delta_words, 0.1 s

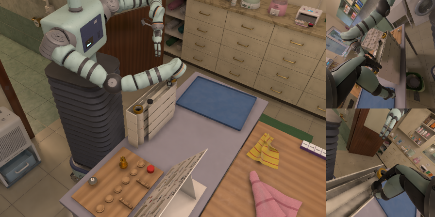R 68 868 1094, -14 99 4, 19 -1 98, 13, tips 13 22 105, 12 57 106, 6 38 53. L -7 800 1289, 0 100 0, -16 0 99, 66, tips 13 1 104, 18 -79 106, 3 -78 106. Base. Camera 1968, 3 69 72, 100 -4 0

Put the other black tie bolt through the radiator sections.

R right 1 tipaway 0 open 1t500499500i500501500m500500500 L tipaway 0 open 1t500500500i500500500 B500500500
